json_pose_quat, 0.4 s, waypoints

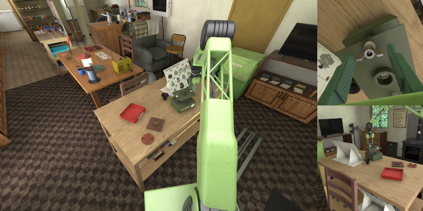R 956 -259 186, 0 0 -100, -98 -18 0, 54. Base. Head -8 43. Camera 22 183 892, 72 -10 -68, -14 -99 0
{"arm": {"position": [0.956, -0.259, 0.186], "rotation": [0.000, 0.768, -0.640, 0.001], "gripper": 0.054}, "base": [0.000, 0.000, 0.000], "head": [-0.140, 0.752]}

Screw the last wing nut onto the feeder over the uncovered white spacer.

{"arm": {"position": [0.954, -0.245, 0.189], "rotation": [0.000, 0.769, -0.639, 0.001]}, "head": [-0.142, 0.751]}
